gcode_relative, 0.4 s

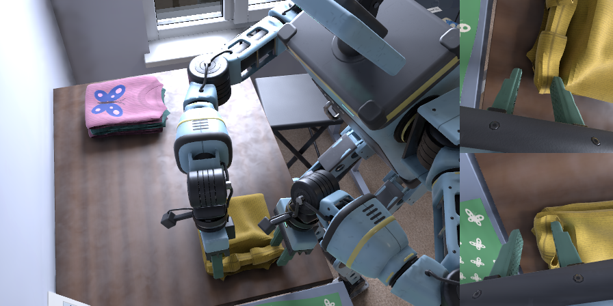R 564 162 43, 7 27 -96, -26 -93 -28, 38. L 427 200 42, 25 -6 -97, -26 -97 0, 38. Base. Camera 779 607 985, -32 -57 -76, -88 48 0

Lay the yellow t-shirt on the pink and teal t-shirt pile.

T1 G91 G1 X0.0 Y2.7 Z32.4 A0.2 B0.1 C0.0 S37.9
T2 G91 G1 X1.0 Y2.0 Z33.4
